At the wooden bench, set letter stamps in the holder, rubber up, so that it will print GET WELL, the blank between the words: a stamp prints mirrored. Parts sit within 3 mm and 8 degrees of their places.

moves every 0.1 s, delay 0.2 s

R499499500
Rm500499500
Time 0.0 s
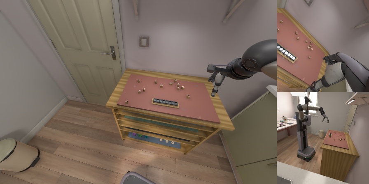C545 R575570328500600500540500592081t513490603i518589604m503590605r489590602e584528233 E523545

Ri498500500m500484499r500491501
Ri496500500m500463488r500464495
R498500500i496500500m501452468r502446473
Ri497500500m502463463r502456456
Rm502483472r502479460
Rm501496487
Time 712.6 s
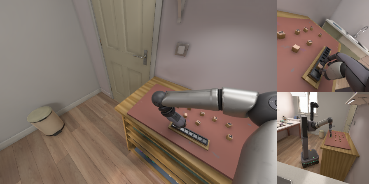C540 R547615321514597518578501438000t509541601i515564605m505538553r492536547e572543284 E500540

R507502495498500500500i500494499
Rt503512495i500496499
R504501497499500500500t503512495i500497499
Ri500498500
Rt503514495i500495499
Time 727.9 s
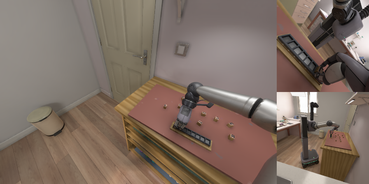C540 R552616318500600500441500419008t513525604i513553605m506537558r490555602e588552274 E500540

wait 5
Rt499510497
Ri502489497
hold
Rt500510497
hold
hold
hold
Rt501511497
hold
hold
hold
hold
R498501500497503495500
R498501501493505490500
R497501502490504485500
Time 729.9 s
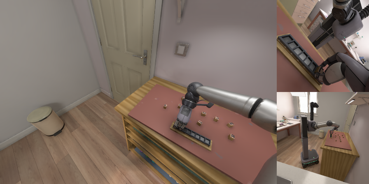C540 R552616318500600500441500419008t513525604i514553605m506537558r490555602e588552274 E500540

R496501503487502483500
R495502502486501481500
R495503502485501480500r500502502
R496504502485500480500t502511497i501491497r499503503
R496503502486500481500r498507504
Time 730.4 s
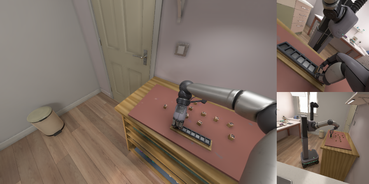C540 R552615319521596483438500422008t512524604i514552605m506537558r490551600e580549281 E500540

R497504501490500485500r497511504
R499505501494500491500t501511497i501490496r496516504
Rt501510497i501489496
hold
hold
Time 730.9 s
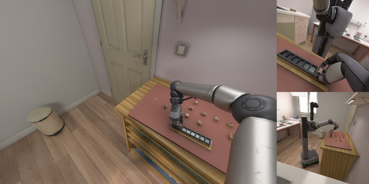C540 R551615319538587470437500422007t512526604i513554605m506537558r490548599e570550289 E500540

hold
hold
hold
hold
hold
hold
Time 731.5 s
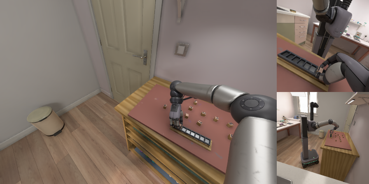C540 R551615319538587469437500422006t512527604i512555605m506537558r489549598e570550290 E500540

hold
hold
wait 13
R499505500497499495500
R499507500494499491500
R498508501490499486500
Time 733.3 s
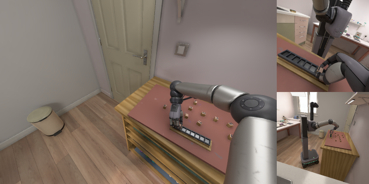C540 R551615319538587469437500422006t512528603i512556605m506537558r489550599e570550290 E500540

R498510501488500484500
R499511501488500483500r500506504
R500512501489500484500
Rr499508504
Rr497511505
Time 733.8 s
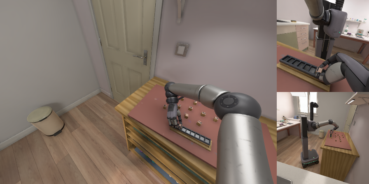C540 R551615320551575458437499422007t512526604i513554605m506537558r491547597e563553295 E500540

R501510500498499495500r495515505
hold
hold
hold
hold
hold
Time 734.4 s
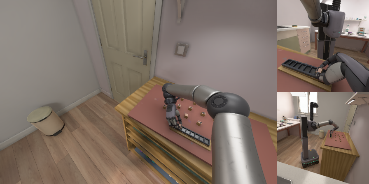C540 R551615320555570455438499422006t511527603i513555605m506537558r491546595e559555298 E500540

hold
hold
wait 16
R502508499502500500500
R502505498506500504500
R503504498509500509500
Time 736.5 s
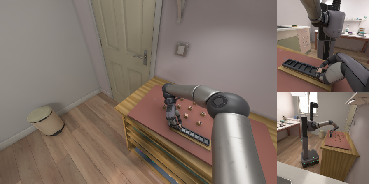C540 R551615320555570455438499422006t511527603i512555605m506537558r491547595e560555298 E500540

R502503498512500513500
R502503497513499515500
R502502497514499517500r500505504
R502502497514498518500r500505504
R501502497514497518500t501507498r501506504
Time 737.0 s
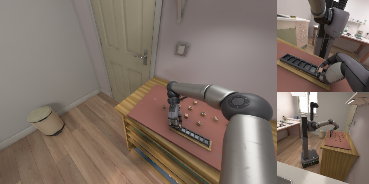C540 R551615319543583465437500422006t511528603i512556605m506537558r489549597e567550292 E500540

R501502497515497518500r501507504
R501502497515497519500r501510504
R501502497514497518500r500512504
R502502497512497517500
R501502498510497514500
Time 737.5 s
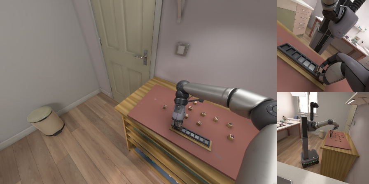C540 R551615319520597485440500420006t512527603i513555605m506537558r491552601e579549282 E500540

R500503498508498511500
R500502499r499494498
hold
Ri502489497
hold
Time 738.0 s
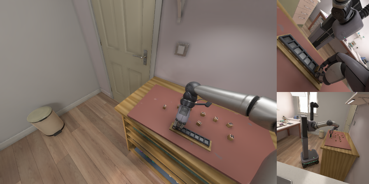C540 R551615319501600500443500418007t512526604i513554605m506537558r490561604e587551275 E500540

hold
hold
hold
Rt500507498i501492498
Rt500502500i500498500
R499503500t500499500i500501500
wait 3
Rt501500500i500501500m500500502r501485486
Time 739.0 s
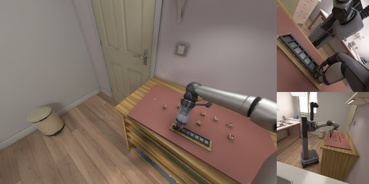C540 R551616318500600500443500418009t512524604i513555605m506537558r490555602e587551274 E500540

Rt500499500m500499503r502479473
Ri499502501r502480464
Rm500500502r501492478
Ri499502501r500497490
Rr500499496
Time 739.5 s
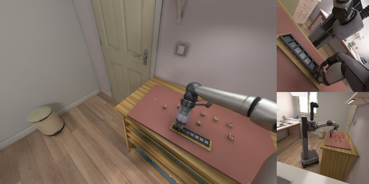C540 R551616318500600500443500418010t513523604i513555605m506536560r492533571e587551274 E500540

Ri500503500
hold
Rr500500499
Ri500503501
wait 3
Ri499502501
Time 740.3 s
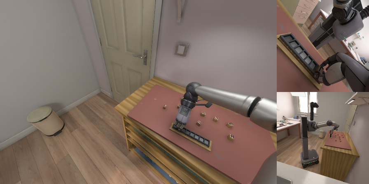C540 R551616318500600500443500418011t513523604i513556605m506537561r492531564e587551274 E500540

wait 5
Ri500502500
hold
hold
hold
hold
R500503500e499496502
Re499493503
Re499490504
R499503500e500489505
Re500488505
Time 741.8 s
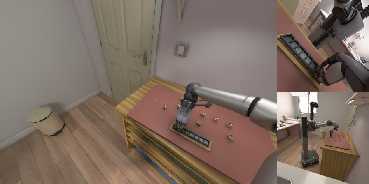C540 R551617319500600500443500418011t513523604i513557605m506537561r492531564e587551275 E500540

Re500487506
Re499485507
Re498484507
Re498485507
Re498486507
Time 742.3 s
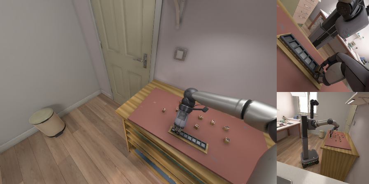C540 R551625319500600500443500418011t513523604i513556605m506537561r492531564e587554277 E500540

Re498487507
Re498487507
Re498487507
Ri500501501e498487508
Re497486508
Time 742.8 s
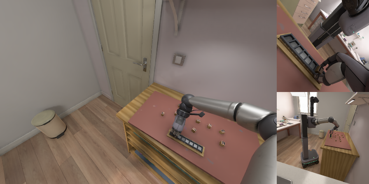C540 R551635319500600500443500418011t513523604i513556605m506537561r492531564e586558280 E500540

R499502500e497488507
Re498491505
Ri500502500
hold
hold
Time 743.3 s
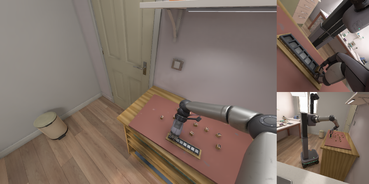C540 R551645319500600500443500418011t513523604i513556606m506537561r492531564e585562283 E500540

hold
hold
hold
hold
Ri500503501
hold
hold
hold
hold
hold
Ri499503500
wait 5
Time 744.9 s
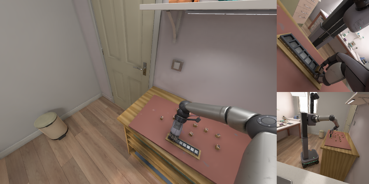C540 R551647319500600500443500418011t513523604i513557605m506537561r492531564e585563283 E500540

Ri500502501
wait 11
Ri499501501
hold
hold
hold
Ri500502500
hold
hold
hold
hold
hold
hold
hold
hold
Ri500502500
hold
hold
hold
Ri500502501
hold
hold
hold
Ri500502501
hold
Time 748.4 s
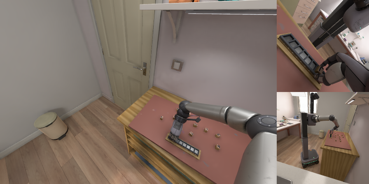C540 R551646319500600500443500418011t513523604i513556605m506537561r492531564e585563283 E500540

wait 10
Ri499503500
hold
hold
R499500499t500496500i499507500
R499499498500501500500i500508500
R498499498500505500500i500508500
R498498499500509500500i500503500r500500499
R499498499500515500500i500497500r500501498
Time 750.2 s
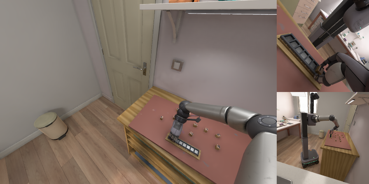C540 R551647318500600500442500418016t512520604i512561605m506537561r492531564e585563283 E500540

R499499499500521500500m500500501r500501496
R499499499500527500500r500501496
R499499499500532500500r500501496
R499499500501536500500r500501497
R499499500501540500500r500501497
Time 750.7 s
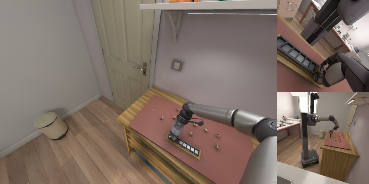C540 R551646318500600500425500434018t513518604i512561605m506536562r491532560e588562279 E500540

R499499500500543500500
R499499500500546500500
R499500500500549500500
R498501500500551501500i500499500
R498501500500553501500
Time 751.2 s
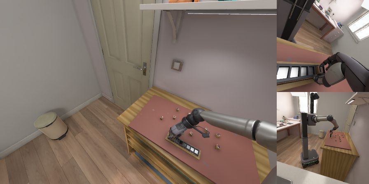C540 R551646318501600500401501486018t512518604i512561605m506536562r491534556e596562267 E500540

R497500500500553501500
R498500500500554500500t500499501
R499499500500554500500
R500498501501554500500
R501498501501553500500e444453538
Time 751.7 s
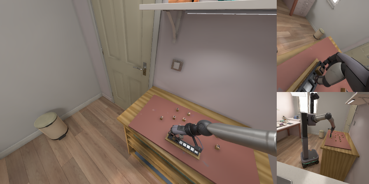C540 R550647318500600499419501558017t513518604i512560605m506536562r491534556e596553259 E500540

R502499500501551499500t501500500
R502501500500549499500t502500500
R501501500500547499500
R500501500500544499500e455492526
R500501500501540499500
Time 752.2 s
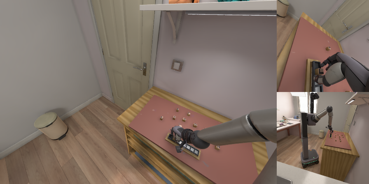C540 R551646319499600500482500598018t512518605i513560605m506536562r491534556e575534274 E500540

R500500499500537499500
R499500499500532500500
R499499499500527500500
R499500500500521500500t499501500
R499499499500515500500
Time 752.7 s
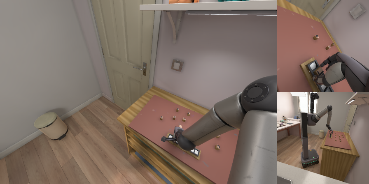C540 R551647318500600500539500592018t513518605i513560605m506536562r491534556e558531283 E500540

hold
hold
hold
R499500500
hold
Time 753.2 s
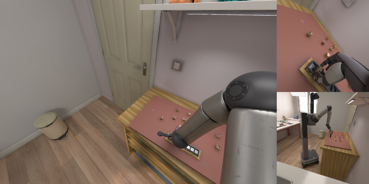C540 R551647318500600500557500582017t512518605i513560605m506536562r491534556e552531284 E500540

hold
hold
hold
Rt500504500i500497500
Rt500501500i500495500
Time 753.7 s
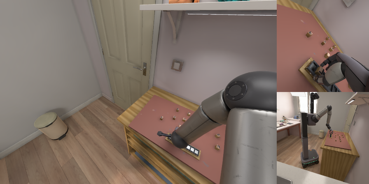C540 R551647318500600500557500582018t512518605i512560605m506536562r491534556e551531285 E500540

hold
Ri500495500
Rt500504499i500498499r500500499
Rt501510498i501493498m500500499r500500498
Rm500500498r500500497
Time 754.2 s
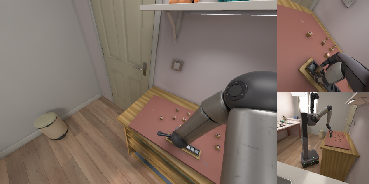C540 R551647318500600500557500582014t512520605i513556605m506536562r491534556e551531285 E500540

R499500500t501508498m500500497
Ri501495499r500500498
R500501500m500500497r500500498
Rt500505499i501495499r500501498
Rt500506499
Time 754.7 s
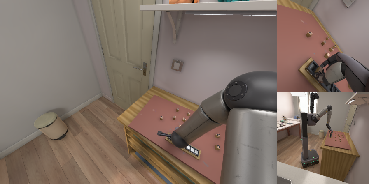C540 R551647319500600500557500582008t513524604i513554604m506537560r491534553e552531285 E500540

Rt500507499
Rt501507498i501493498r500500499
Rt501508498i501492498m500500499
Rt501509497i501491497m500500498r500500499
Rt501510497i501490497r500501499
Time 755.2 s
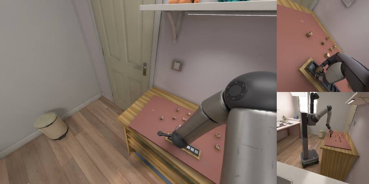C540 R551647319500600500557500582008t512525604i513554605m506537557r491535551e552531285 E500540

Rt501511497i501489497
Rt502512497i502488496m500500501
Rt502513496i503487495r500500501
Rt502514496i503486495
Rt501516495i502486495r500499501
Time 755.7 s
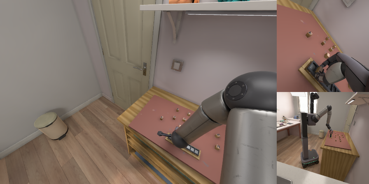C540 R551647319500600500557500582007t512526604i513553605m506537556r491535550e552531285 E500540

Rt501516495
Ri501486495
Rt502517494i502485495
hold
hold
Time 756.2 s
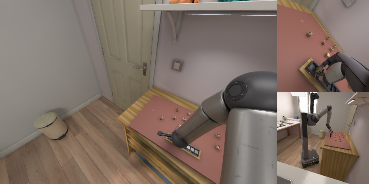C540 R551647319500600500557500582007t512525604i513552604m506537557r491535551e552531285 E500540

hold
Rt502519493i503483494
hold
Rt502521492i503481492r500500499
hold
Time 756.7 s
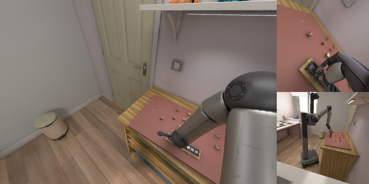C540 R551647319500600500557500582007t513525604i513552604m506537557r491535551e552531285 E500540

Rt503523491i504480491m500500499
hold
Rt503525490i504479491
Rt503526489i504478490r500501499
Rt503527488
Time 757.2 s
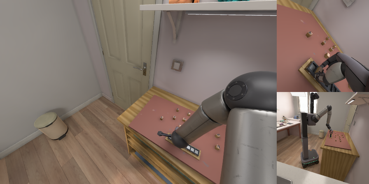C540 R551647319500600500557500582007t513525604i513551604m506537556r491534550e552531285 E500540

Rt503528488i504476489
Rt503528487i504475488m500501499
Rt503528487r500498505
Rr500500508
Rr499500509
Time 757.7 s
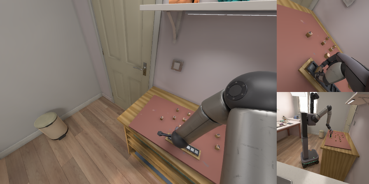C540 R551647319500600500557500582006t513525604i514551604m506537555r491535549e552531285 E500540

Rr499501509
Rr499502509
Rr500503510
Rr500503509
Rr500502507
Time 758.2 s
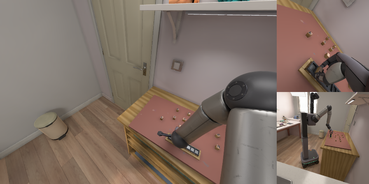C540 R551647319500600500557500582007t512525604i513551604m506538555r490535563e552531285 E500540

Rr500501506
Rr500500505
hold
Rr500500505
Rr500500505
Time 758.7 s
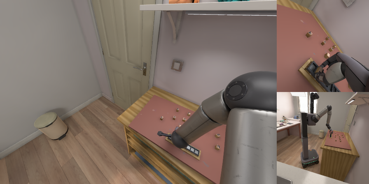C540 R551647319500600500557500582007t512525604i513551604m506538555r491538574e552531285 E500540

Rr500500505
Rr500501505
Rr500501505
Rr500501505
Rr500498503
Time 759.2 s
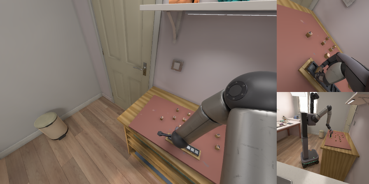C540 R551647319500600500557500582007t512525604i513551604m506538555r491538582e552531285 E500540

Rr500502505
Rr500502505
Rr500504506
Rr500503505
Rr500503505
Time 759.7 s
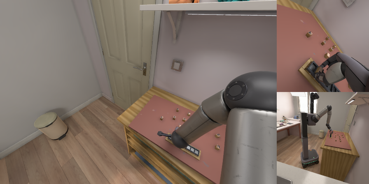C540 R551647319500600500557500582007t512525604i513551604m506538555r491540589e552531285 E500540

Rr500503505
hold
Rr499504504
Rr499504504
Rr499504504
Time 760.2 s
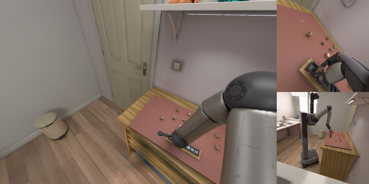C540 R551647318500600500557500582007t512525604i513551604m506538555r490545597e552531285 E500540

Rr500504503
hold
hold
hold
hold
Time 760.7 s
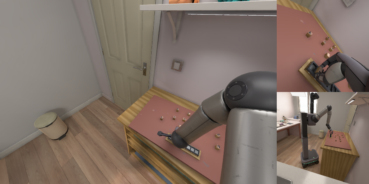C540 R551647318500600500557500582007t512525604i513551604m506538555r490550602e552531285 E500540

hold
hold
hold
hold
hold
